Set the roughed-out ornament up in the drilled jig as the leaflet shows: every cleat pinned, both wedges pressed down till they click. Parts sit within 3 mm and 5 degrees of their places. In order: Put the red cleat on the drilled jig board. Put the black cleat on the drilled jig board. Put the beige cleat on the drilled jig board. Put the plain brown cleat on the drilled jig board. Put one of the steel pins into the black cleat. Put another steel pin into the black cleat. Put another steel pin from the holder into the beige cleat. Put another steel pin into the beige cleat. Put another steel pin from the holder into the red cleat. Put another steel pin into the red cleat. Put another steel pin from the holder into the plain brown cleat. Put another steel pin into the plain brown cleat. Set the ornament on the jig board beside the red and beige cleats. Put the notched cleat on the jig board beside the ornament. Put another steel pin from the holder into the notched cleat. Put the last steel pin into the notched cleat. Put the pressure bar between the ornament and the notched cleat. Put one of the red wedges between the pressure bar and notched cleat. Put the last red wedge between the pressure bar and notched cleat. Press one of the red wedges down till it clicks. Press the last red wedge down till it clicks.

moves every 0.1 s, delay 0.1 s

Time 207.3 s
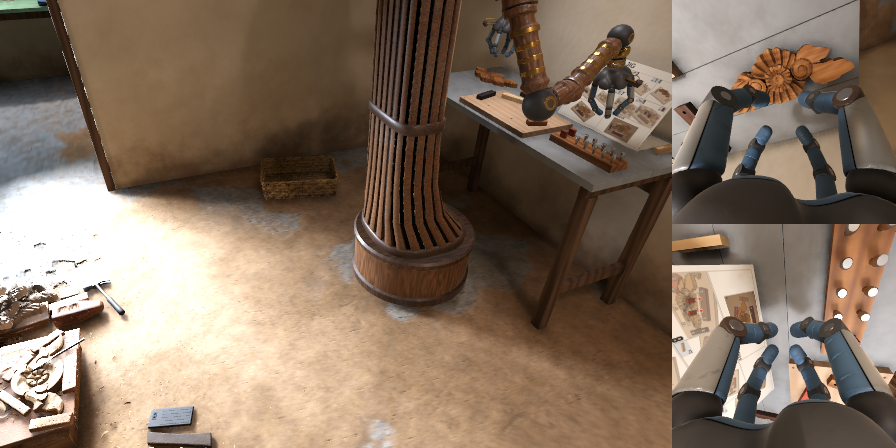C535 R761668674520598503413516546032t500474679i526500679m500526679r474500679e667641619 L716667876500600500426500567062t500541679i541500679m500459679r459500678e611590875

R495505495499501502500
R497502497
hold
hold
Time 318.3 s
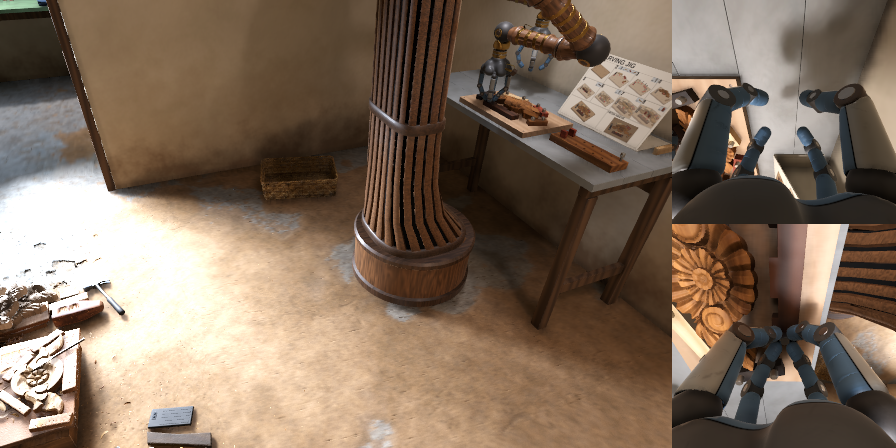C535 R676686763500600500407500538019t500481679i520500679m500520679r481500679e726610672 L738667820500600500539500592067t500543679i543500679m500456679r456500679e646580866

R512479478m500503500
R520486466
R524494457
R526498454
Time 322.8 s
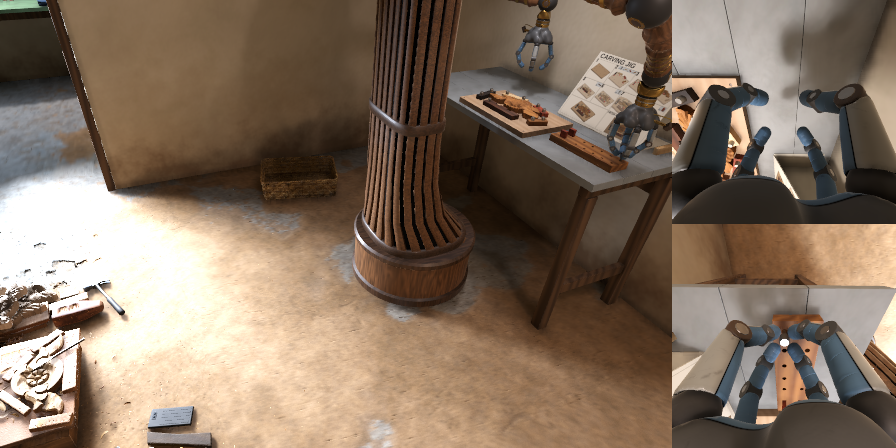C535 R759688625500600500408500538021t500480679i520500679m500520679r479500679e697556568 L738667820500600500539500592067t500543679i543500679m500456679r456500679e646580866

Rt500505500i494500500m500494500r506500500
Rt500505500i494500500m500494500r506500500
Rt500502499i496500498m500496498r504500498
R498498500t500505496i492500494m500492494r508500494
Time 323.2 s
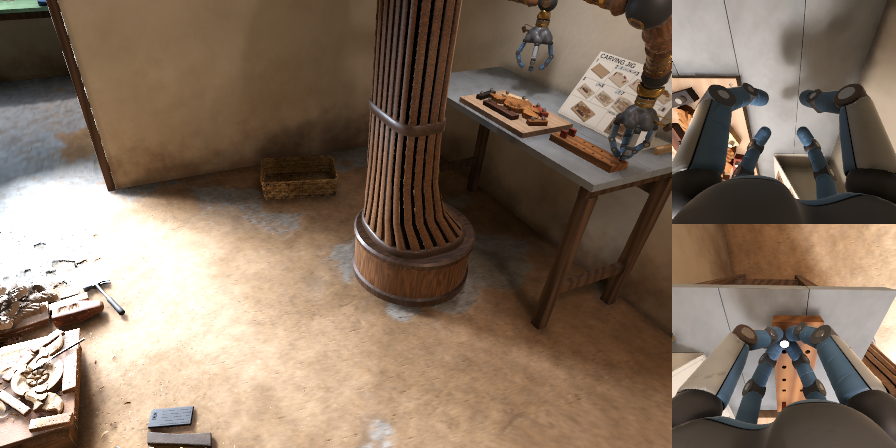C535 R760688625500600500407500538012t500485680i516500680m500516680r484500681e697556568 L738667820500600500539500592067t500543679i543500679m500456679r456500679e646580866

R498491500t500507495i490500493m500490493r510500493
R499483501
R497481504t500506497i491500495m500491495
R493483508e504487501
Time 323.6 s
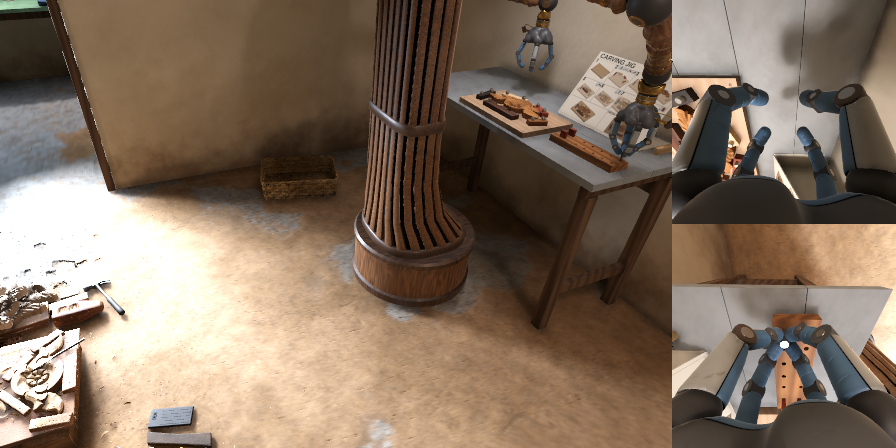C535 R759684625500600500408500538011t500485679i516500679m500516679r485500679e696553567 L739667819500600500539500592067t500543679i543500679m500456679r456500679e646580866

R484488518e504493502
R475492529e504501503
R468495536e506504504
R465497540e509507506
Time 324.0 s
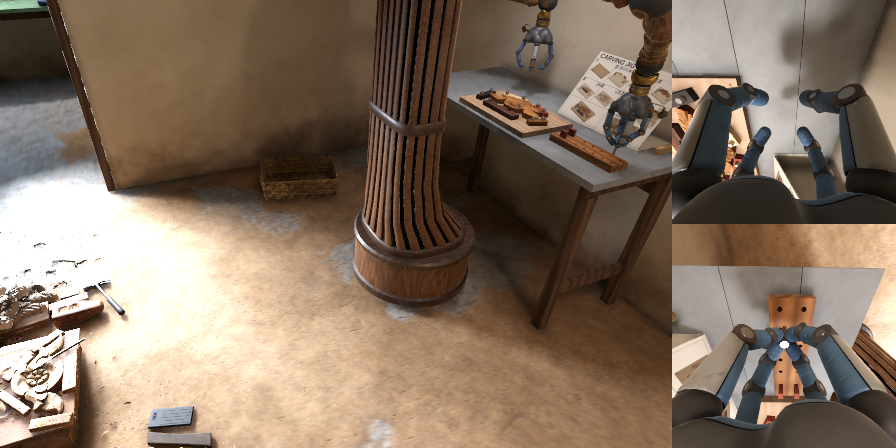C535 R753679633500600500408500538011t500485679i516500679m500516679r485500679e696550567 L738667820500600500539500592067t500543679i543500679m500456679r456500679e646580866

R465497541
R465496541
R464497542
R465497542
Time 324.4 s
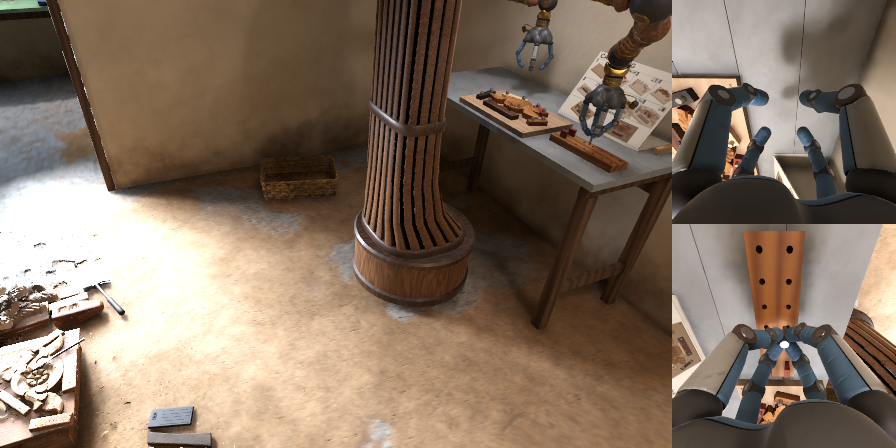C535 R738678651500600500408500538011t500485679i516500679m500516679r485500679e699554570 L738667820500600500539500592067t500543679i543500679m500456679r456500679e646580866

R466497542
R466497543
R468497544
R470497544
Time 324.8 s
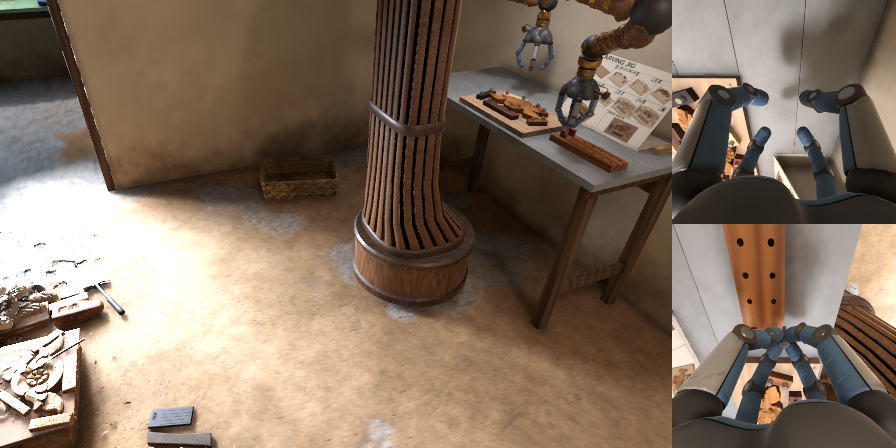C535 R723677670500600500408500538011t500485679i516500679m500516679r485500679e706563576 L738667820500600500539500592067t500543679i543500679m500456679r456500679e646580866

R471497545
R471497546
R473497547
R473497547e522533545
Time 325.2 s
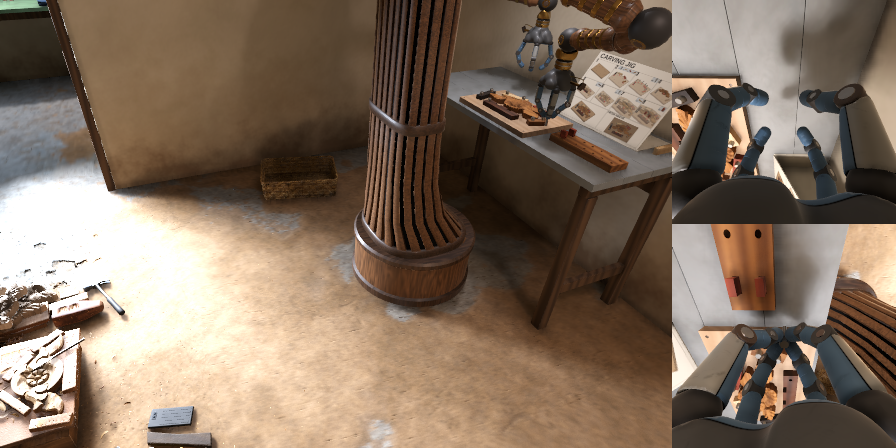C535 R710676690500600500408500538011t500485679i516500679m500516679r485500679e717575590 L738667820500600500539500592067t500543679i543500679m500456679r456500679e646580866

R473497547e519533548
R474498546e517530551
R476499544e514528551
R477500540
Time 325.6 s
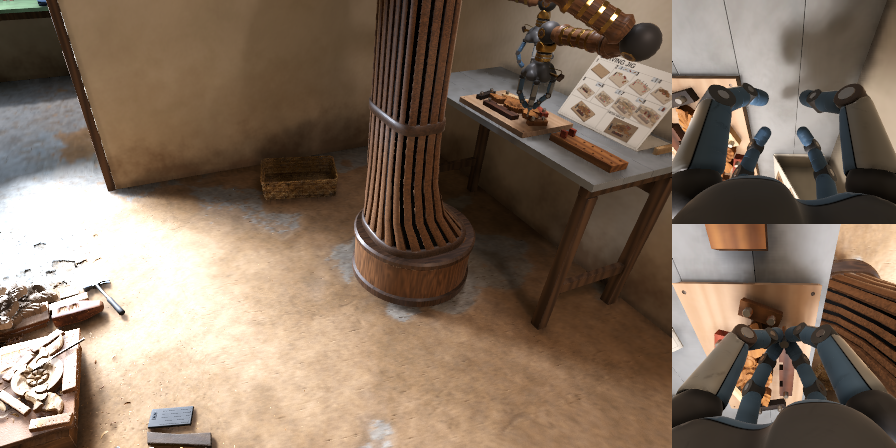C535 R699675711500600499408500538011t500485679i516500679m500516679r485500679e726589612 L738667820500600500539500592067t500543679i543500679m500456679r456500679e646580866

R482502530
R489503519
R494502508
hold
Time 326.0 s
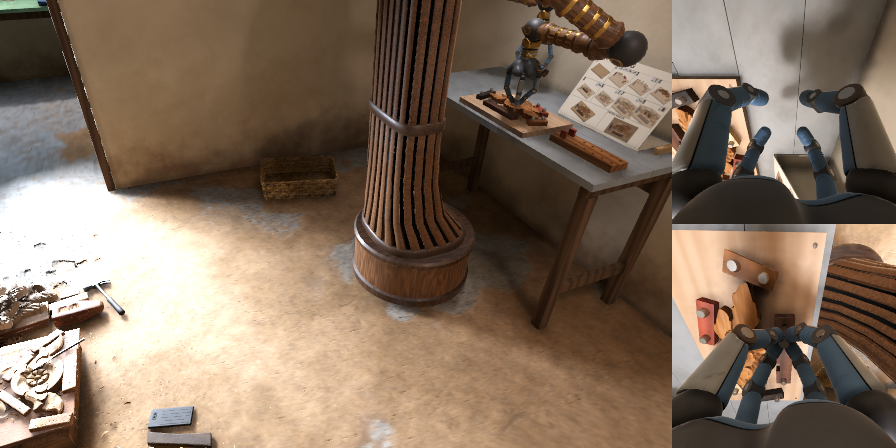C535 R691676725500600499408500538011t500485679i516500679m500516679r485500679e729598629 L738667820500600500539500592067t500543679i543500679m500456679r456500679e646580866

R499500499
hold
hold
hold
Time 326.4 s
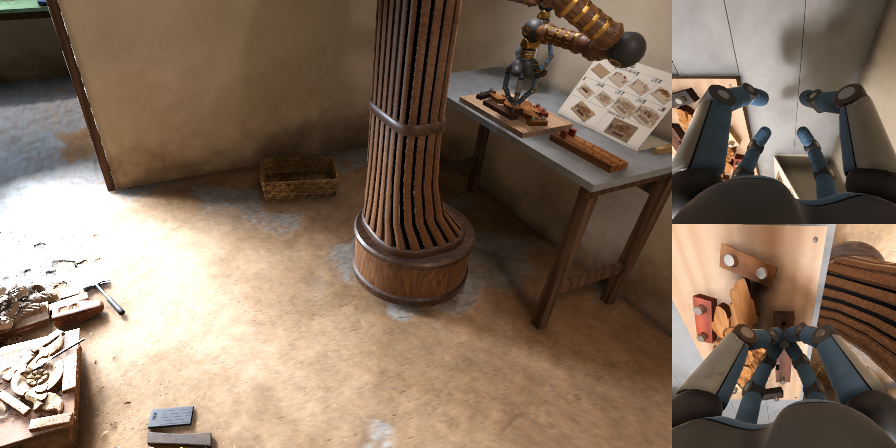C535 R691676725500600500408500538011t500485679i516500679m500516679r485500679e729599629 L738667820500600500539500592067t500543679i543500679m500456679r456500679e646580866

R500500499
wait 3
R500505498
R501512497
R500516498
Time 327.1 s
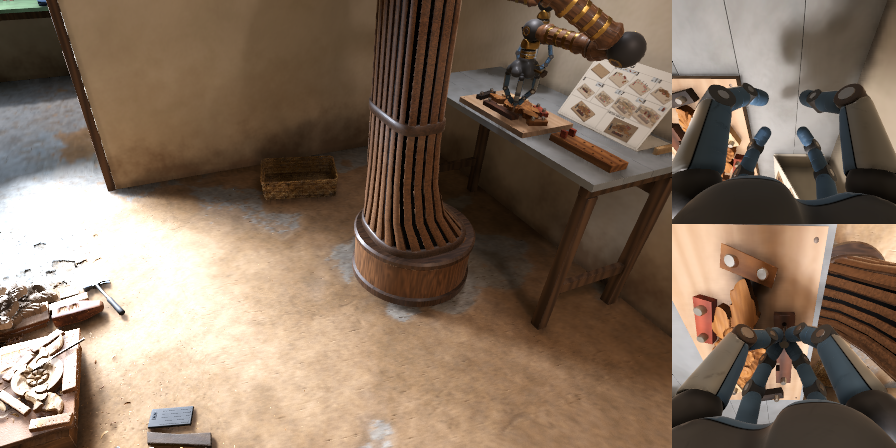C535 R691677725500600500407500538011t500485679i516500679m500516679r485500679e729599628 L738667820500600500539500592067t500543679i543500679m500456679r456500679e646580866

R499517500
R498517500
R499514499
R499508499
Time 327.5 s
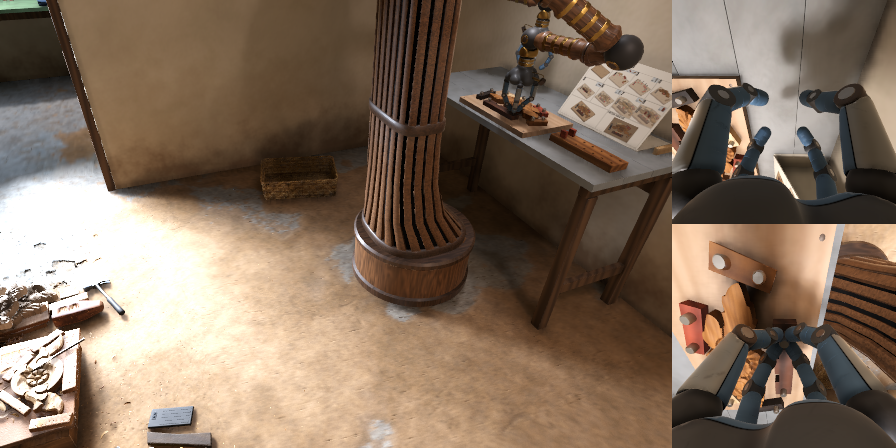C535 R691685725500600500407500538011t500485679i516500679m500516679r485500679e727601628 L738667820500600500539500592067t500543679i543500679m500456679r456500679e646580866

hold
hold
hold
R499500499t500505498i493500497m500494497r507500497
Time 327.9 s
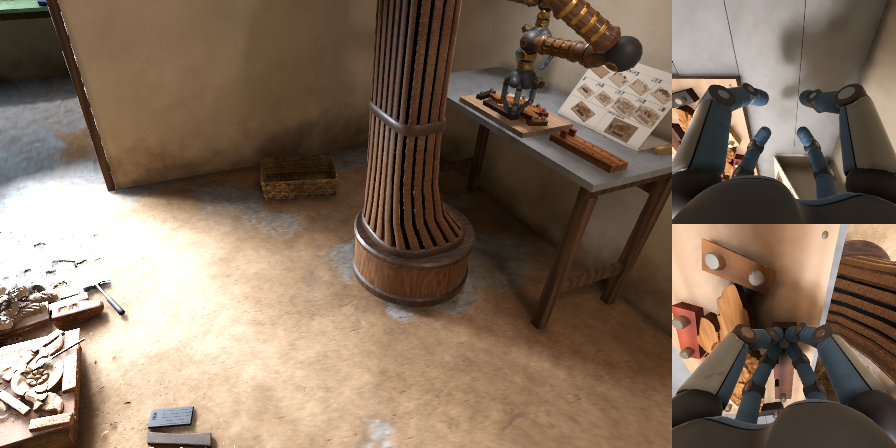C535 R691687725500600500408500538011t500485679i516500679m500516679r485500679e727602628 L738667820500600500539500592067t500543679i543500679m500456679r456500679e646580866

R499501499t500502499i498500499m500498499r502500499
Rt500499500i501500500m500501500r499500500
Rt500498500i501500500m500501500
Rt500498500i502500500m500502500r498500500
R500500499t500497500i503500500m500502500r497500500
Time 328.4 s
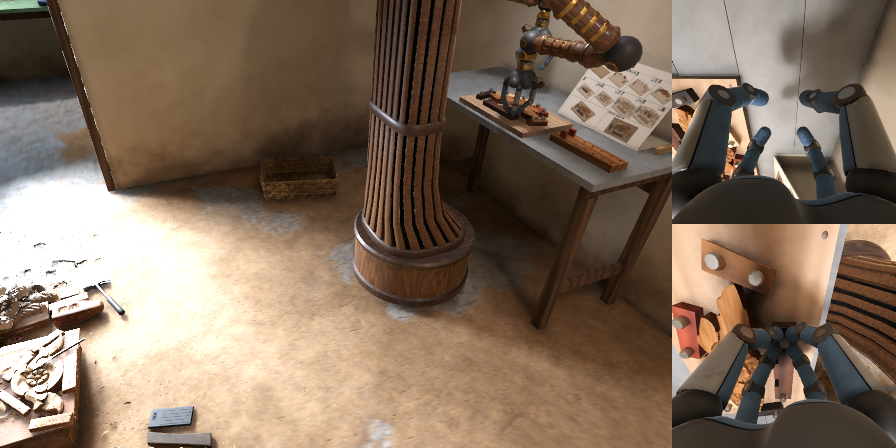C535 R691687725500600500407500538013t500484679i517500679m500517679r484500679e727602628 L738667820500600500539500592067t500543679i543500679m500456679r456500679e646580866

R500495499t500493500i507500500m500506500r493500500
R501490499t500489500i510500500m500510500r489500500
R501488498t500493500i507500500m500507500r492500500
R501489498
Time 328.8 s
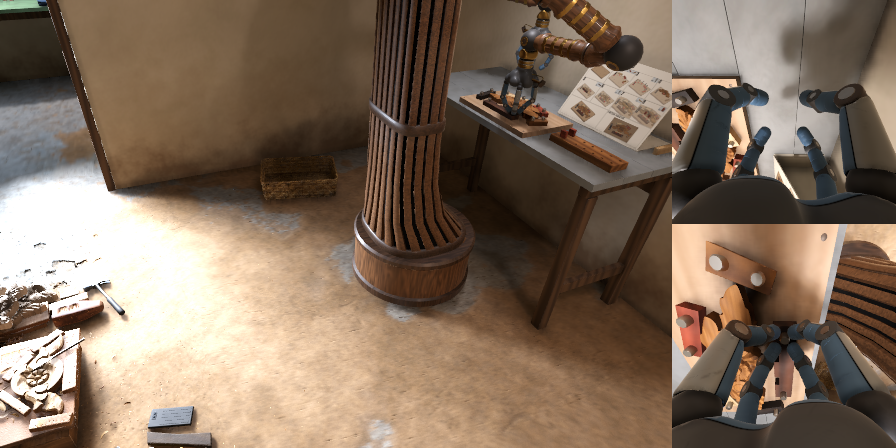C535 R692685724500600500407500538025t500477679i522500679m500522679r479500679e727601628 L738667820500600500539500592067t500543679i543500679m500456679r456500679e646580866

R500493499r499500500
hold
hold
Rt500492498i494500500m500506499r494500499
Rt500491499i487500494
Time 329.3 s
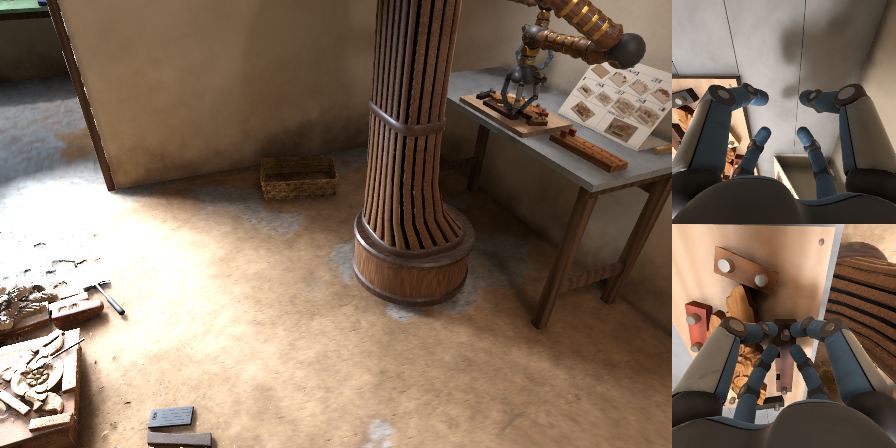C535 R692682724500600500408500538033t500474679i526500679m500526679r474500679e728599627 L738667820500600500539500592067t500543679i543500679m500456679r456500679e646580866

Rt500486502m500507501r487500505
Rt500482503i488500493m500510502r487500504
Rt500482503i488500493m500510502r487500504
Rt500483501i488500492m500510501r486500503
